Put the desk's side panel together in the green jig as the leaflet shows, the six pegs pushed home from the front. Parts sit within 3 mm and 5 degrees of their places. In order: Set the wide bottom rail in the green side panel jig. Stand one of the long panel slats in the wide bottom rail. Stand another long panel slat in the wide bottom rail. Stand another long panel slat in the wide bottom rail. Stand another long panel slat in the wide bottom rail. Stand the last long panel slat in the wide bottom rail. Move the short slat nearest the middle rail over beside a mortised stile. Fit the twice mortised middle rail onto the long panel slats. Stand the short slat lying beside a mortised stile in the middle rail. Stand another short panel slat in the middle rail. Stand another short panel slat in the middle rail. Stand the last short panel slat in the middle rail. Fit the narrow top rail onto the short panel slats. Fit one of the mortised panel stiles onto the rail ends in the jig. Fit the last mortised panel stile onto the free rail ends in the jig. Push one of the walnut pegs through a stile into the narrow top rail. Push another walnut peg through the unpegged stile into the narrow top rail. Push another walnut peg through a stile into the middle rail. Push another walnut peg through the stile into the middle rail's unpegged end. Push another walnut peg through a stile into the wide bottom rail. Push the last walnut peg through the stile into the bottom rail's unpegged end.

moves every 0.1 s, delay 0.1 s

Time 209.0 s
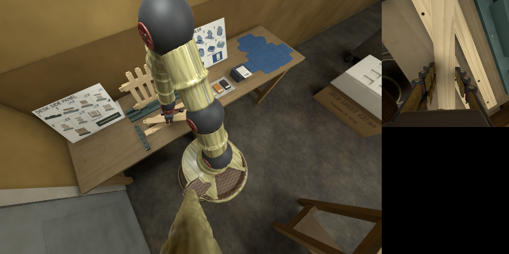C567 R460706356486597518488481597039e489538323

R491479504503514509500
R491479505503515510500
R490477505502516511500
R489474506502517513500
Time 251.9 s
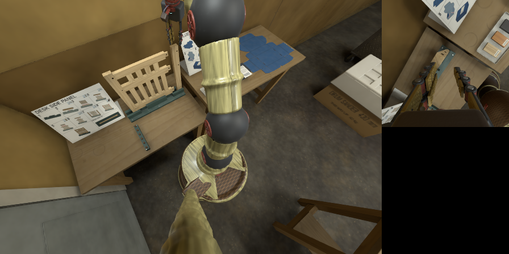C567 R477616434497599512590508458037e512537324

R492494511493534501500
R493497509494529500500
R494501507495523500500
R496507504497515500500
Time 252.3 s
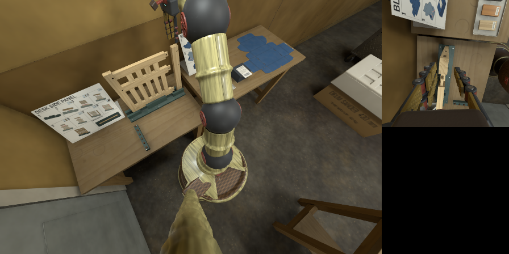C567 R474615438500600503563502422037e508543336

R499511501499508500500
R500508499
hold
R500498498
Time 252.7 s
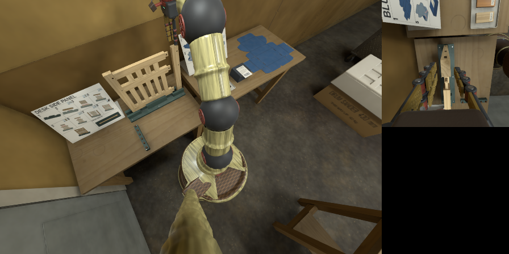C567 R473619439500600501554501416037e507546339

hold
hold
hold
R499507498e497498507
R499517497499500500500
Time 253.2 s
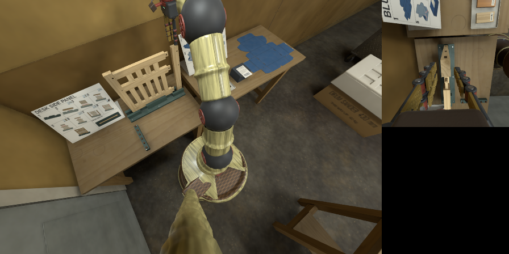C567 R473619440500600501554501416037e507546339

R499526497
R500534498499499500500
R500539498
R500542498
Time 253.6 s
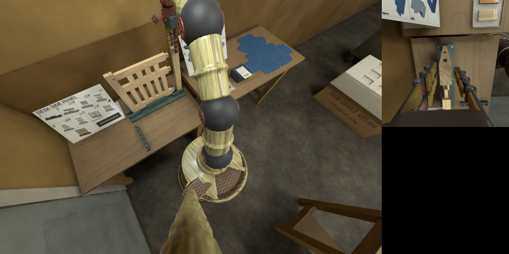C567 R473633439500600499555499417037e507548341

R500539498
R500533498
R500524498
R501515498
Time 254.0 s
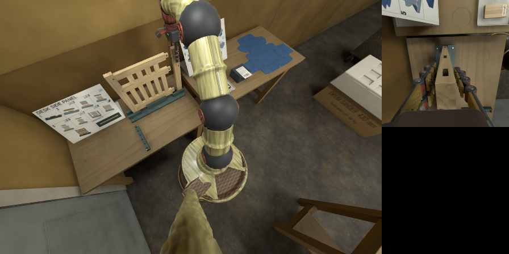C567 R473648439500600499555499417037e506552343

R500505498
R500500498
hold
R500498499500500500476
hold
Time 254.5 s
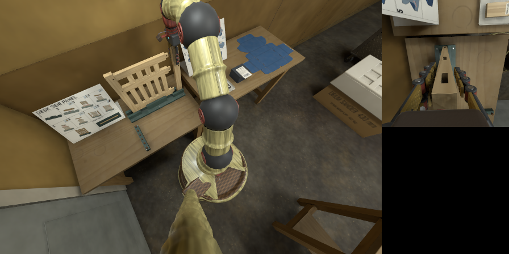C567 R473653439500600499555499417037e506552344

hold
hold
hold
hold
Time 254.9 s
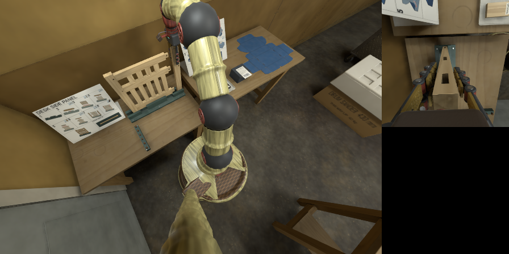C567 R473653439500600499555499417034e506553344

hold
hold
hold
hold
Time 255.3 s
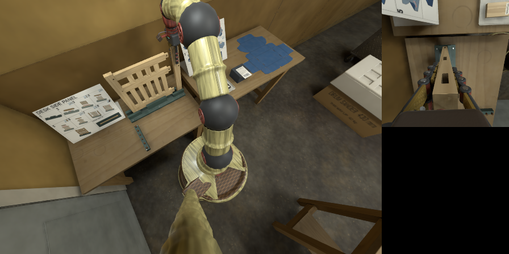C567 R473653439500600499555499417024e506553344

R500489498
R500479498
R500469498501499500500
R500469498501496500500
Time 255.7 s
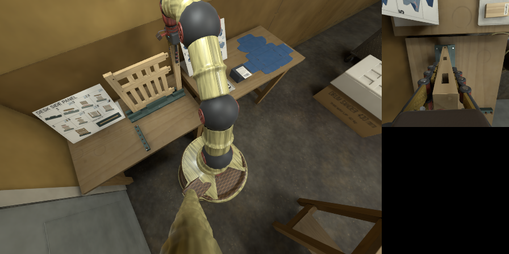C567 R473649439500600499555499417023e506552343

R500477499500486500500
R500489499500475500500
R500499499500467500500
R499498499500463500500
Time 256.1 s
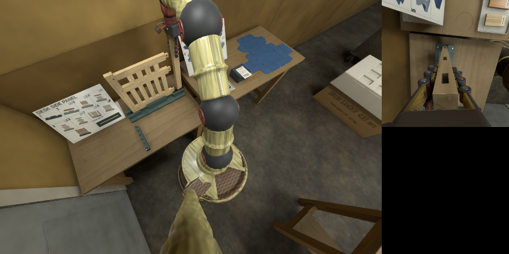C567 R473641439500600499570500429023e506550342

R500496498500461500500
R500497498500461500500
R500497498500461500500
R500497498500461500500
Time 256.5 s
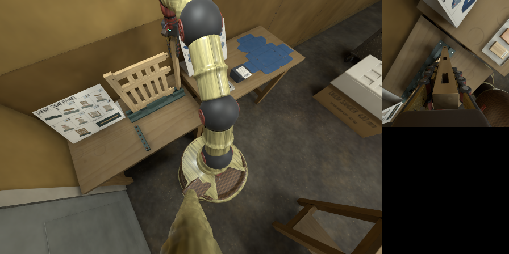C567 R473641439500600499597500475023e506550342

R500497499500461500500
R500497498500462500500
R500497498500462500500
R500497498500461501500
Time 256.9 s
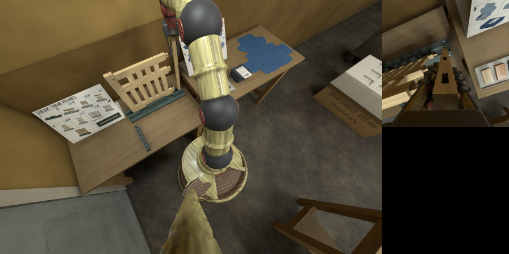C567 R473641439500600499595500530023e506550342

R500497498500461501500
R500498499500461500500
R500498499501461500500
R500498498501461500500
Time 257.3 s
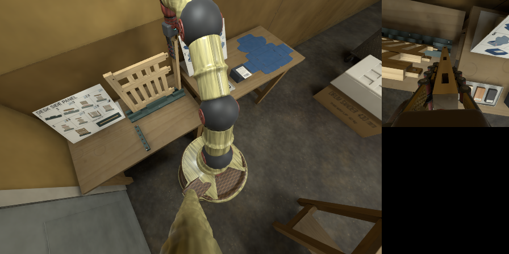C567 R473641439499600499570501571023e506550342

R500497498500461500500
R500497498500461500500
R500498499500462500500
R500498498501463500500
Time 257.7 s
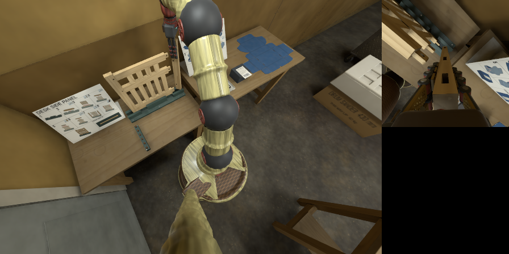C567 R473642439500600499514501599023e506550342

R500497498500465500500
R500497498500469500500
R500497498500476500500
R500498498501481500500
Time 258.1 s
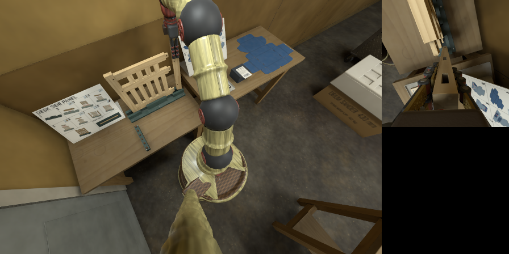C567 R473642439500600499465501594023e506550342

R500497498500487500500
R500497498500491500500
hold
hold
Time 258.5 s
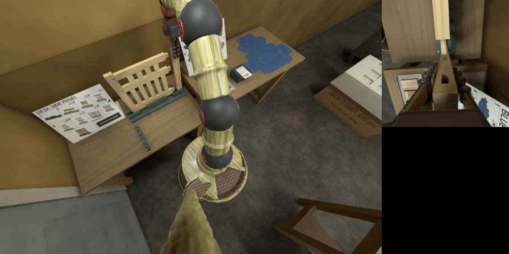C567 R473642439500600499446501584023e506550342

hold
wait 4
R500499498
R500502498501500500500
R500503498
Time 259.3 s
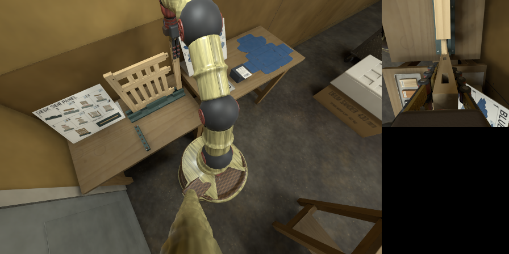C567 R473642439500600500445500584023e506549342

R499502497
R498502497
R498503497
R498503497
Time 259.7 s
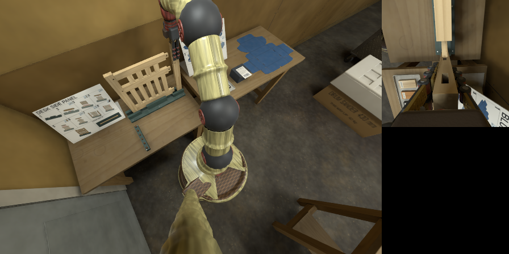C567 R472644439500600500445500584023e506550342

R498503497
R498503497
R498502497
R498502497
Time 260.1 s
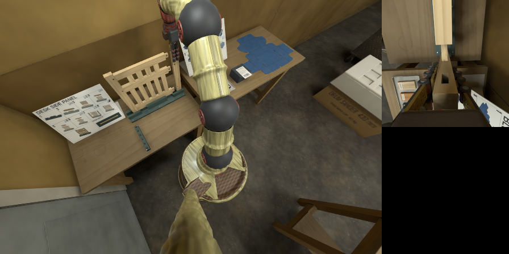C567 R472647438500600500445500584023e506550342

R498502497
R498503497
R497503497
R497502497
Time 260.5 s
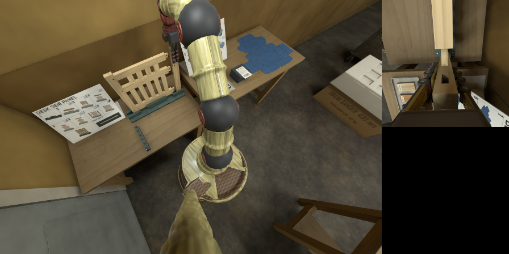C567 R471649438500600500445500584023e505550342

R498502497
R498502497
R498502497
R497502497
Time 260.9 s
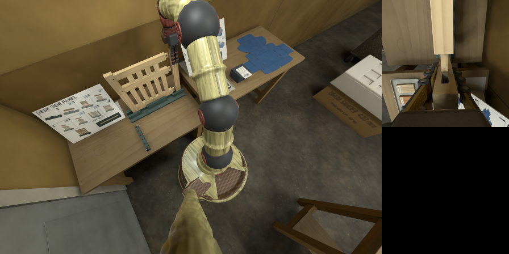C567 R470651437500600500445500584023e505551342

R497502496
R496500495
R496498495500500501500
R495497495
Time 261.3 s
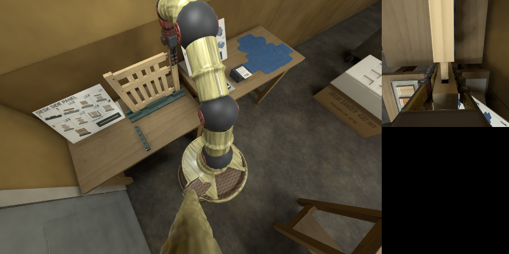C567 R468653436500600500445500584023e504551342

R496497495
R495497495
R495497495
R495497496
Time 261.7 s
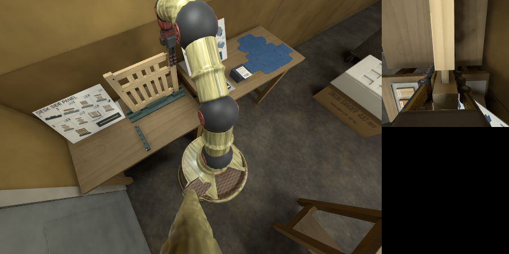C567 R466653435499600500445499584023e504551341

R495497496
R495497495
R495497495
R496497495500500501500
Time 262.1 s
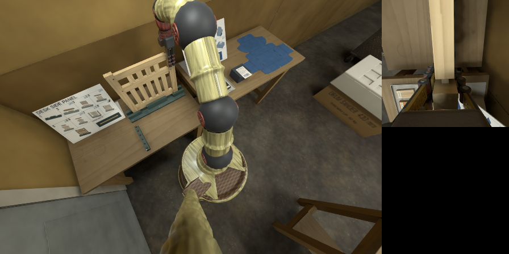C567 R464653433499600500445499584023e503550340

R496497496
hold
R498497498
R499497498499500501500
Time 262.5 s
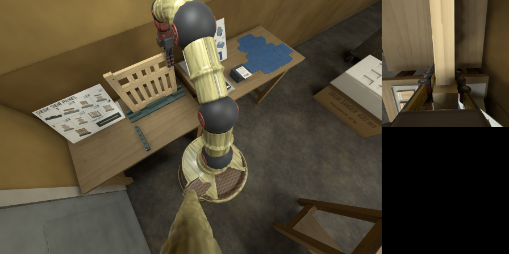C567 R463653433499600500445499584023e502550340

hold
R500497498
R500498498500500501512
hold
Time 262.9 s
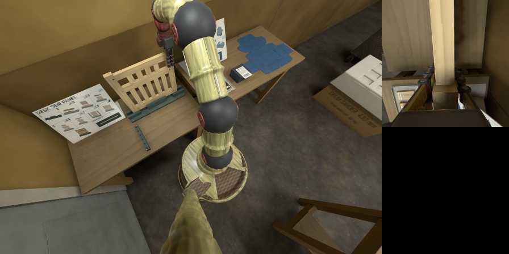C567 R463653432499600500445500584023e502550340

hold
hold
hold
hold
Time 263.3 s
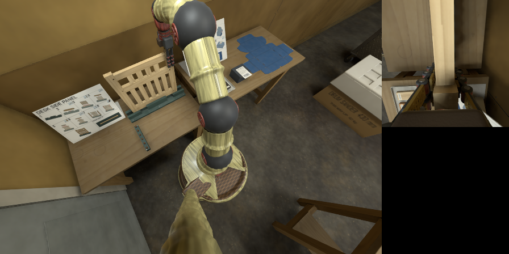C567 R463652432498600500445499584031e502550340

hold
hold
R500497499
R501489499
R501478499
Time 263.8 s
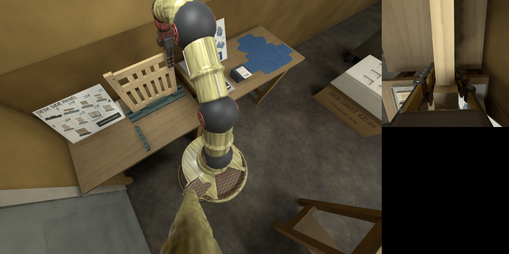C567 R463652433498600500445499584036e502550340

R501465498
R501457498
R501452498
R501452498500500499488
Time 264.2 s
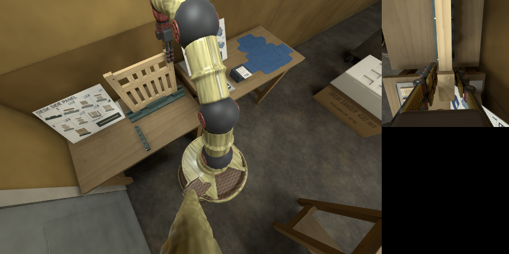C567 R463640432498600500445499584036e504547337

R500455492
R498461482
R494478463500498500500
R489498446500496500500
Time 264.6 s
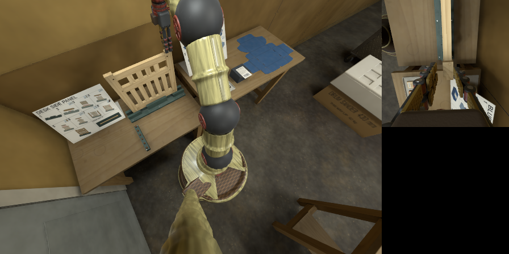C567 R463624431499600500445499584036e505542332

R483519440499491500500
R479530444499488500500
R478540450499486499500
R478542453500486500500
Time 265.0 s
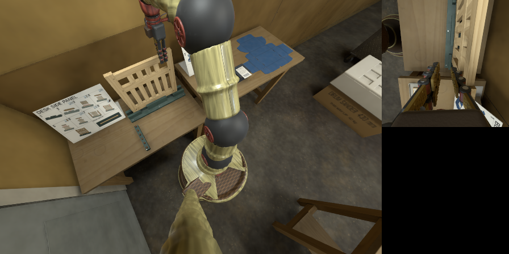C567 R458626411499600500438499579024e506536318

R478542452500486500500
R479540451499487500500
R479540451499486500500
R479540452499486501500
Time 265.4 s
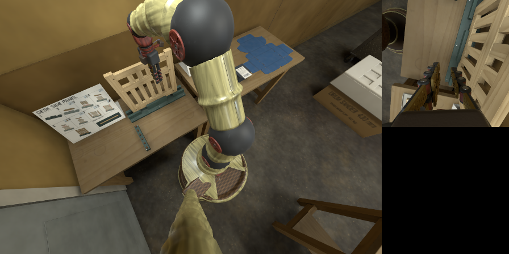C567 R448646388500600500422500563024e505535310

R480540451500485501500
R481540450500485501500
R481540450499484501500
R481540450499483501500
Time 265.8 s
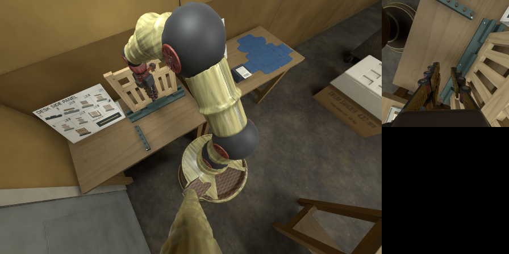C567 R440661371500600501412500548024e501537305

R481540450499483501500
R482540450500484501500
R482539450500484501500
R482539449499485501500
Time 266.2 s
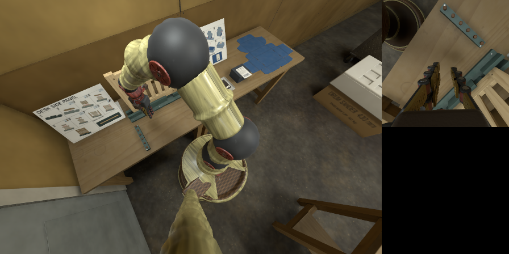C567 R431680348500600500403500523024e494540303

R482539449499486501500
R482539449499487501500
R483538451499489501500
R484536455499492501500
